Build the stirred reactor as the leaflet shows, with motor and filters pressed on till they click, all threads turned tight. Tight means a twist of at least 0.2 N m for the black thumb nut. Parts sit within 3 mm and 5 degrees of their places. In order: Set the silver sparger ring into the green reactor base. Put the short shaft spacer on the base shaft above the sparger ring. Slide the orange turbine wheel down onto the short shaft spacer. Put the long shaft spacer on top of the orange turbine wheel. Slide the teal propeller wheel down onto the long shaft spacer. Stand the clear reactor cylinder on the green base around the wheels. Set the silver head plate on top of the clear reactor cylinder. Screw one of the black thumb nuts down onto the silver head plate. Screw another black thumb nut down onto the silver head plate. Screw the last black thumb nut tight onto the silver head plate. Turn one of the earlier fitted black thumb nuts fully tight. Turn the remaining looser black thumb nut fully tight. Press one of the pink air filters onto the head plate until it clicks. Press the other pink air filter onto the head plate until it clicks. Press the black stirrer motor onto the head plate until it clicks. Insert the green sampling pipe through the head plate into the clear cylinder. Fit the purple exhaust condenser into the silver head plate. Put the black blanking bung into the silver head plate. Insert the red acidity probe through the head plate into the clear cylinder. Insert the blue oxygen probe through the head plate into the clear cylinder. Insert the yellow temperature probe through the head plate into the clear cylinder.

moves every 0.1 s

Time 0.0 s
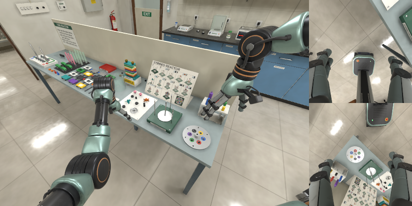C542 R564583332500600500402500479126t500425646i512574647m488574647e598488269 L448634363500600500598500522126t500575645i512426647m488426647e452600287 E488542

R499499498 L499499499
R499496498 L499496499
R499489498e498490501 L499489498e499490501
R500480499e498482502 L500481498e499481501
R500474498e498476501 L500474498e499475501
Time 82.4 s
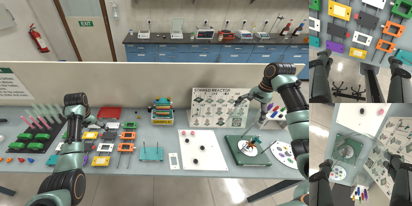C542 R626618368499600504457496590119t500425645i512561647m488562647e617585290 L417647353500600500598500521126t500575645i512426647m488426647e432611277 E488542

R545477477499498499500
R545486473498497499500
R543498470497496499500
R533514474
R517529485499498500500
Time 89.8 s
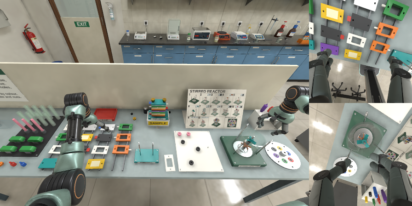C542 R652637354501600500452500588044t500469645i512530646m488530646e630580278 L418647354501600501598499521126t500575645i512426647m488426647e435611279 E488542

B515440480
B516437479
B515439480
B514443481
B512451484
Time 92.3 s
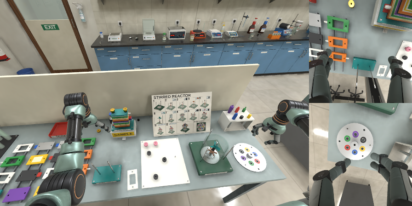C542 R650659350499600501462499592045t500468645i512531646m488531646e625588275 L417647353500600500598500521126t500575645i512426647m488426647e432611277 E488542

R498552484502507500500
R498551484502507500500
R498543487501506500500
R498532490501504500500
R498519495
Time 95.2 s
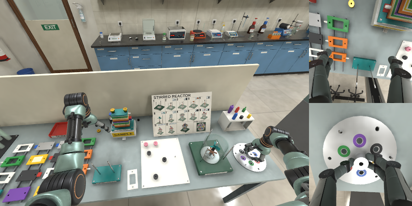C542 R650692343499600503473496596024t500479646i512519647m488521647e614602278 L417647353500600500598500521126t500575645i512426647m488426647e432611278 E488542

Rt500523489i500484493m500483493
Rt500529484i500478490m500477490
Rt500528486i500480491m500478491
R499497499t500528486i500478491m500477491
hold
hold
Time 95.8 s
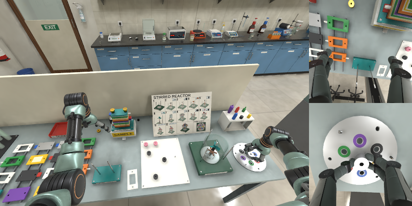C542 R650693343499600503474496596020t500481644i512518645m488519646e613602278 L417647353500600500598500521126t500575645i512426647m488426647e432611277 E488542

hold
hold
R500496499
hold
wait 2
R499490498
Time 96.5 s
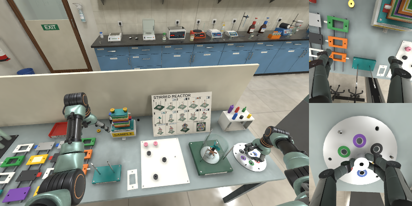C542 R650692343499600503473496596020t500481644i512518646m488519646e613602278 L417647353500600500598500521126t500575645i512426647m488426647e432611277 E488542

R498483499
R493474504500503500500
R487465510500507500500
R480459517500511500500
R475456521500514500500
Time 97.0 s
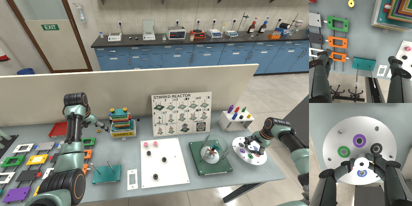C542 R644678349499600503484497599020t500481644i512518646m488520646e618598274 L417647353500600500598500521126t500575645i512426647m488426647e432611277 E488542

R471455524500516500500
R471454524500517500500
R470455523501517500500
R469456521501518500500
R468457518500518500500
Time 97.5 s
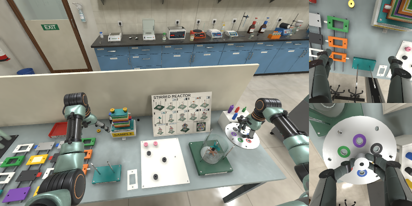C542 R630657361501600504515496599020t500482644i512518646m488520646e617596279 L417647353500600500598500521126t500575645i512426647m488426647e432611277 E488542

R469458514500519500500
R468460508500519500500m500476490
R468465500500519500500
R468471492500519500500
R467475486501519500500
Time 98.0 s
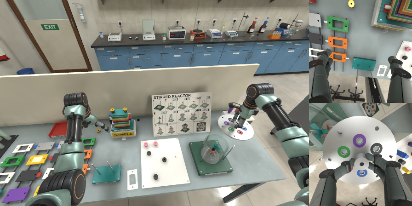C542 R614640362502600503547496588020t500482644i512518646m488520646e615596282 L417647353500600500598500521126t500575645i512426647m488426647e432611277 E488542

R463480478501519501500
R461486473500519501500
R459493469500519500500
R458500467500519500500
R461507469500517501500
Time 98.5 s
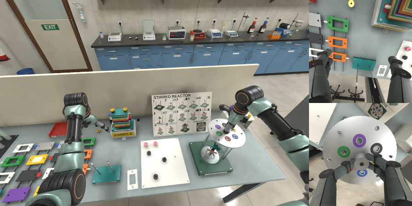C542 R593637349503600503573496568020t500482644i512518646m488519646e619596275 L417647353500600500598500521126t500575645i512426647m488426647e432611277 E488542

R466511473500515501500
R477512481500510501500
R487510489499505501500
R495504495500502500500
hold
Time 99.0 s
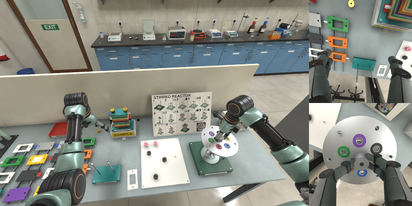C542 R585643342503600502581496558020t500482644i512518646m488519646e617602271 L417647353500600500598500521126t500575645i512426647m488426647e432611277 E488542

R500497499500500500500
hold
R499496498
hold
R499498498501501499500
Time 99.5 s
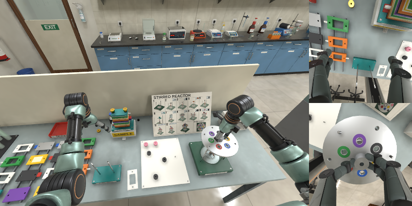C542 R585643342503600502581497558020t500482644i512518646m488519646e617602271 L417647353500600500598500521126t500575645i512426647m488426647e432611277 E488542

R498500498501502498500
R498501498501502498500
R499501498
R499502498
R499502498
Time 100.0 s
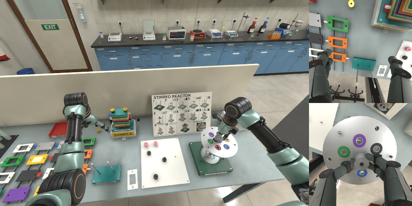C542 R585646342505600503582495556020t500482644i512518646m488519646e615604270 L417647353500600500598500521126t500575645i512426647m488426647e432611277 E488542

hold
hold
R499497499
hold
hold
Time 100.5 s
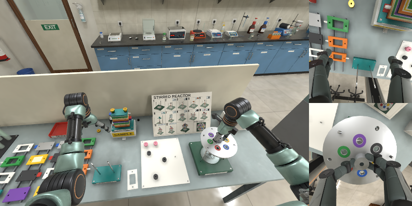C542 R585646342505600503582495556020t500482644i512518646m488519646e614605270 L417647353500600500598500521126t500575645i512426647m488426647e432611277 E488542

R499499498
R499503498
R499505498t500527487m500476489
R499504498
R499503498
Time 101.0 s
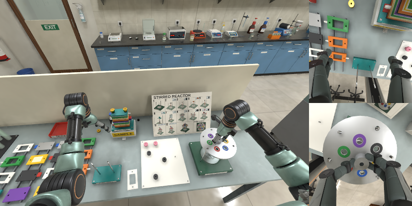C542 R585649342505600503583494556020t500481644i512518646m488519646e614606269 L417647353500600500598500521126t500575645i512426647m488426647e432611277 E488542

R499503499t500521491i500483493m500481492
R499501499t500507497i500494498m500494498
Rt500499500i500501500m500501500
Rt500498500i500502500m500502500
Rt500497500i500503500m500503500
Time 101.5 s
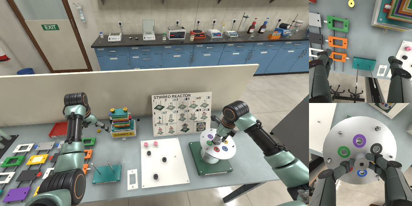C542 R585650343505600503582494556025t500479644i512520646m488522646e613607269 L417647353500600500598500521126t500575645i512426647m488426647e432611278 E488542

Rt500496500i500504500m500503500
Rt500490500i500510500m500509500
Rt500491501
Rm500506500
Rm500502500
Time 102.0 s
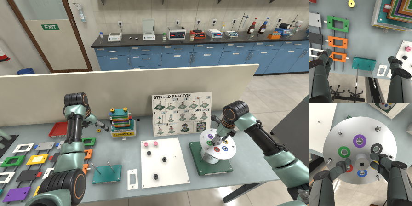C542 R585650343505600503582494556044t500469645i512530646m488531646e613607269 L417647353500600501598500521126t500575645i512426647m488426647e432611278 E488542

hold
Rt500499500
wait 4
R500500498
hold
hold
hold
R500495499
R500489499t500504500i500497500m500496500
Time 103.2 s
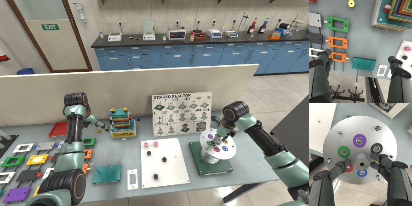C542 R585650342505600503582495556045t500468645i512530646m488531646e613607269 L417647353500600500598500521126t500575645i512426647m488426647e432611278 E488542

R499478498i500496500m500495500
R498470497500501501500t500505500
R493468494499501502500t500501500i500500501m500499500
R488471491499500503500t500508498i500494499m500494499
R488479490498500503500t500501500i500498500m500498500
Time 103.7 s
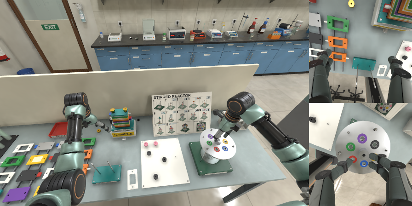C542 R582637341502600502583497556036t500473645i512527646m488526646e618600272 L417647353500600500598500521126t500575645i512426647m488426647e432611278 E488542

R493487491498500503500t500507499i500494499m500494499
R497494494t500498501i500501501m500501501
Ri500501501
hold
hold
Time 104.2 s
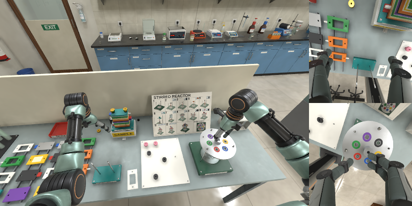C542 R581634339500600500583500556033t500474645i512525647m488524647e620597273 L417647353500600500598500521126t500575645i512426647m488426647e432611278 E488542

Rm500501500
B501508497
B502521493
B503536488
B504548484
B505557481
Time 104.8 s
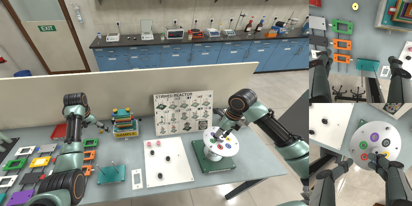C542 R579634338499600500583501556033t500474645i512525647m488525647e617598273 L416647353500600500598500522126t500575645i512426647m488426647e430611277 E488542

B505563480
B505563480
B505559481
B505551482
B504540486
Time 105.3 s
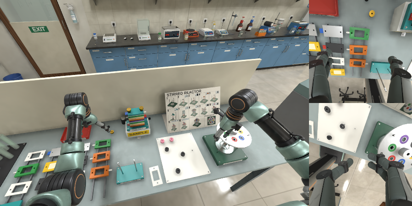C542 R581634339500600500583500556033t500474645i512525647m488525647e621598273 L418647353500600501598500521126t500575645i512426647m488426647e434611278 E488542

B502527491
B501513496
hold
hold
hold
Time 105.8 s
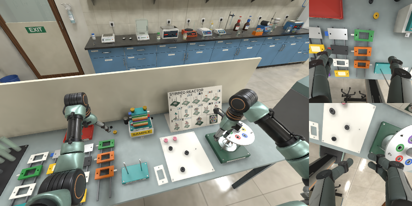C542 R581634339500600500583500556033t500474645i512525647m488525647e620597273 L418647353500600501598500521126t500575645i512426647m488426647e433611278 E488542

hold
hold
hold
hold
hold
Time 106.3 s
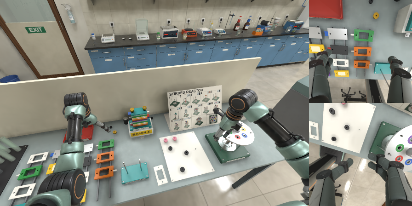C542 R581634339500600500583500556033t500474645i512525647m488525647e620597273 L417647353500600500598500521126t500575645i512426647m488426647e433611278 E488542

hold
R497499497500496500500
R493500495500490500500
R485510491501480501500
R479524487502470501500
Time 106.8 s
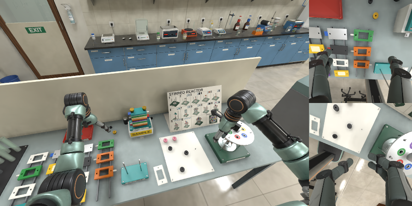C542 R578636337499600500574500568033t500474645i512525647m488525647e618600272 L417647353500600500598500521126t500575645i512426647m488426647e432611278 E488542

R474535485502462501500
R471539484502457500500
R468541484503456500500
R466541484503455500500
R466540485501456499500
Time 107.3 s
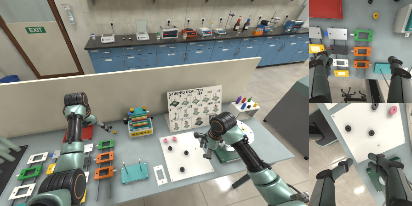C542 R563656330497600503509497600033t500474645i512525647m488525647e598622260 L417647353500600500598500521126t500575645i512426647m488426647e432611278 E488542

R465540486499457499500
R465542487498457498500
R466542489499459498500
R471541490500465498500
R476537490501471498500
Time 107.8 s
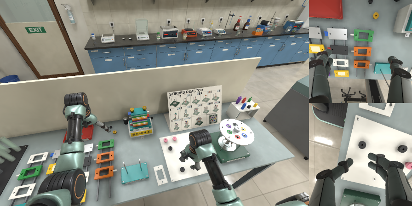C542 R546678324499600499442500581033t500474645i512525647m488525647e566634249 L418647353500600500598500521126t500575645i512426647m488426647e433611278 E488542

R484529493501480499500
R492518496501489499500
R498509498
hold
L500499499
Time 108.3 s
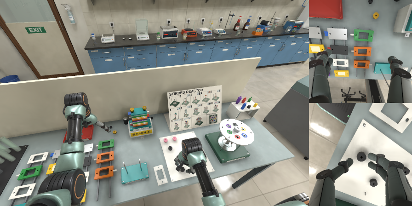C542 R541687322500600500427500568033t500474645i512525647m488525647e558634245 L417647353500600500598500521126t500575645i512426647m488426647e433611278 E488542

hold
hold
R500505500500499501500
R500511500
R501515500
R501513500
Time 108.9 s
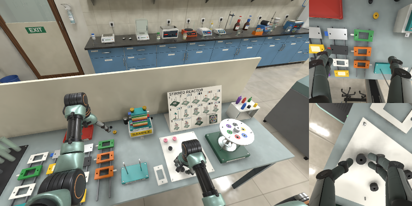C542 R541692323499600500426500567033t500474645i512525647m488525647e559634245 L417647353500600501598500521126t500575645i512426647m488426647e433611278 E488542

R501508499
R500502499
hold
Rt500504500i500495500m500495500
Rt500510500m500494500
Rt500505500i500494500
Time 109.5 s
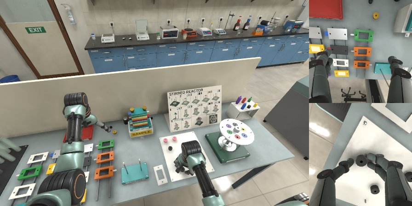C542 R542693323500600500426500568027t500478645i512522647m488522647e559634245 L417647353500600501598500521126t500575645i512426647m488426647e433611278 E488542

Rt500505500i500494500m500494500
Rt500501500i500497500m500498500
Rt500505499i500497499m500496499
Rt500510496i500494497m500494497
Rt500513494i500491496m500491496
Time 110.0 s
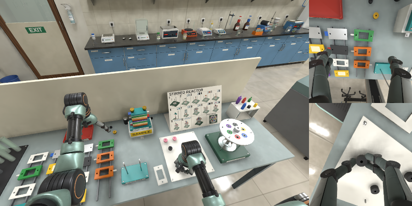C542 R541693323499600500426500568018t500482645i512518646m488518646e559634245 L417647353500600500598500521126t500575645i512426647m488426647e433611278 E488542

Rt500512495
Rt500512496i500490497m500491497
hold
Rt500510497i500491497m500492498
Rt500508498i500493498m500494499
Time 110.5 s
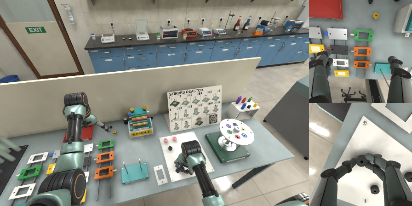C542 R541693323499600500426500568018t500483645i512518646m488518646e559634245 L417647353500600501598500521126t500575645i512426647m488426647e433611278 E488542

Rt500508497
Rm500494498
hold
hold
R500500500
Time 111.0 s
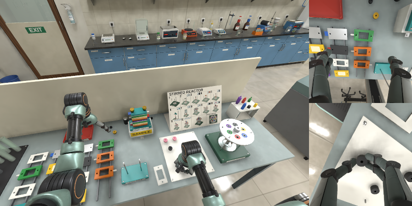C542 R541693323500600500426500568018t500483645i512519646m488518647e559634245 L417647353500600501598500521126t500575645i512426647m488426647e433611278 E488542

hold
hold
hold
R501493499
R502487500500499500500
R509478503501491500500
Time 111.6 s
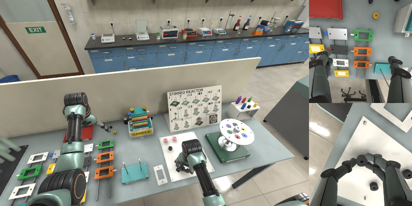C542 R542690323499600500425500566018t500483645i512519646m488518646e559634245 L417647353500600500598500521126t500575645i512426647m488426647e433611278 E488542

R517473506500482500500
R528468511500471500500
R536467515500462500500
R541467518500458500500
R542467518500456500500t500509497i500492498m500493498
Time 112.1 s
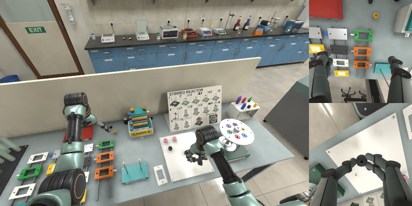C542 R559674330500600500401500512018t500483645i512519646m488518646e579631254 L417647353500600500598500521126t500575645i512426647m488426647e433611278 E488542

R541469517500457500500t500510496i500491497m500492497
R540470516500457500500t500512495i500490497m500491497
R541470517500456500500
R541470517500456500500
R541472517501456500500i500489496
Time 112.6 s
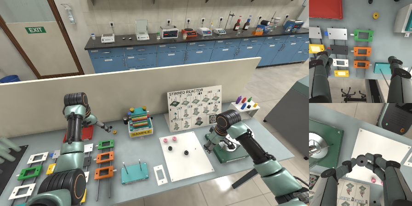C542 R580659340499600500421499439017t500483645i512519647m488518646e606615265 L417647353500600500598500521126t500575645i512426647m488426647e432611278 E488542

R541472517501457500500
R541472517500456500500
R539474516500457500500
R537478515501460499500
R532483513501465499500
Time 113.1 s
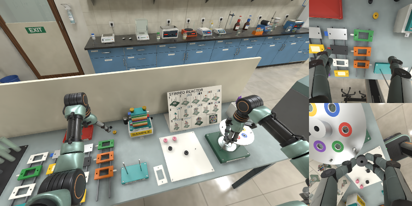C542 R600647349500600500483500402017t500483645i512518646m488518646e621597271 L417647353500600500598500521126t500575645i512426647m488426647e432611277 E488542

R523491509501474500500
R514498505500484500500
R506501501500492499500t500510496i500491497m500492497
Rt500508497i500493498m500494498
hold
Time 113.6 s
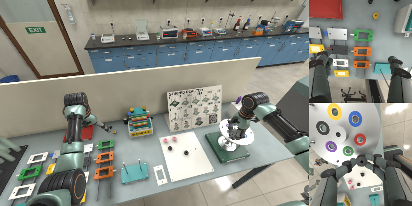C542 R605646351500600500504500400018t500483645i512519647m488518646e622594273 L417647353500600500598500521126t500575645i512426647m488426647e432611277 E488542

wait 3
R498499498
hold
hold
R499498498
hold
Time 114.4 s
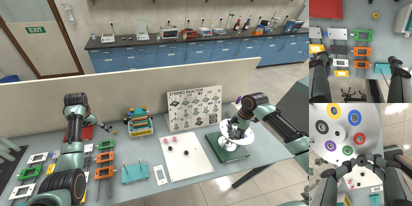C542 R605646351500600500504500400018t500483645i512519647m488518646e622594273 L417647353500600500598500521126t500575645i512426647m488426647e432611278 E488542

hold
R499499498
R499501498
R498503498
R499504498
R499504499
R500504499
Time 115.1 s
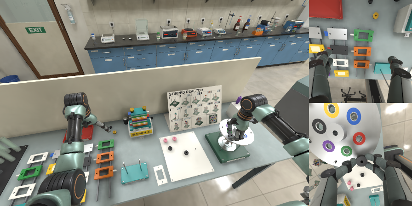C542 R605648351500600500504500400018t500483645i512519647m488518646e621595273 L417647353500600500598500521126t500575645i512426647m488426647e432611278 E488542

R499503499
R499501498
hold
hold
R500499498500523501500i500492497
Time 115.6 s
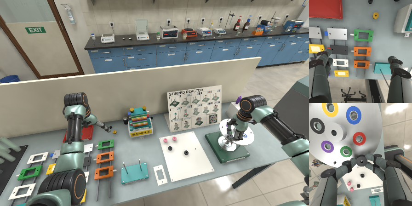C542 R605649351500600500501500400018t500483645i512519647m488518646e621596273 L417647353500600500598500521126t500575645i512426647m488426647e432611277 E488542

R500498498500546501500t500510496i500491497m500493498
R501498498500558500500
R500499498500558500500
R500498497500559500500
R500498497500558500500t500511496m500492498
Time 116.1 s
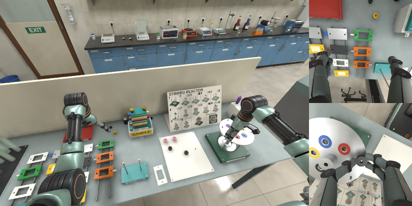C542 R605649350499600500416500446018t500483645i512518646m488518646e621595272 L417647353500600500598500521126t500575645i512426647m488426647e432611277 E488542

R499499497500559500500t500513495i500490497m500491497
R499498497500559500500t500514495
R499498497500559500500
R498498497500558500500t500515494i500489496m500490497
R498498497500558500500
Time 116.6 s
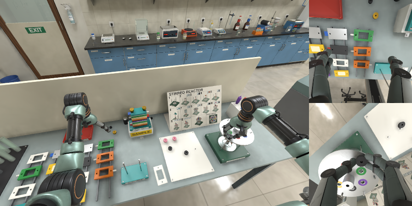C542 R605649350500600500411500546017t500483645i512518646m488517646e622594271 L417647353500600500598500521126t500575645i512426647m488426647e432611277 E488542

R498498497500559501500
R497498497500559501500
R497498498500560500500
R497498498500558500500
R497498499500558500500
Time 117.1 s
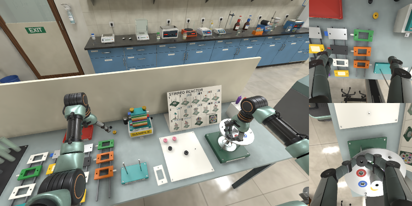C542 R605649349500600500495500600017t500483645i512518646m488517647e622594271 L417647353500600500598500521126t500575645i512426647m488426647e432611278 E488542

R497498499500560501500
R497498499500558501500
R497498500500558500500
R497498500500559500500
R498498500500558500500
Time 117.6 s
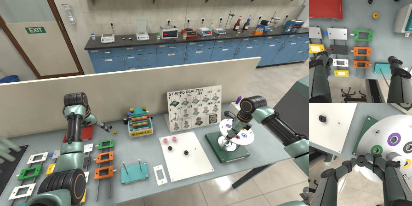C542 R604650350499600500584500555017t500483645i512518646m488517647e621595272 L417647353500600500598500521126t500575645i512426647m488426647e432611278 E488542

R498498500500560500500
R498498501500559500500
R499498500500558500500
R499498500500558500500
R500498500500559500500t500511495i500491497m500492497
